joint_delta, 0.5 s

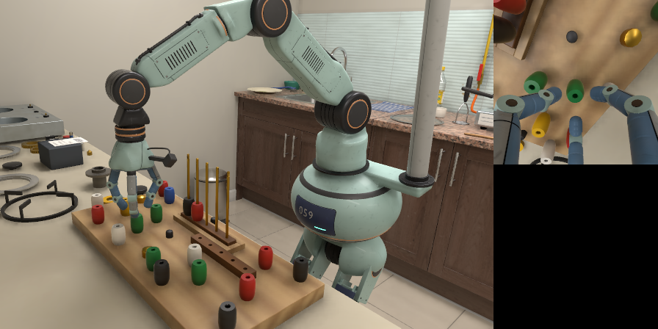R joints 10 37 78 2 57 -11, 565 -103 93, -1 0 -100, 100 0 -1, 42, tips 0 -28 147, 25 14 147, -25 15 147. Torso joints 279. Base. Camera 909 625 450, -64 -70 -31, -74 67 4

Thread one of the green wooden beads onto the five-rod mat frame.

R500514512500472500489t500505500i495497500m505497500
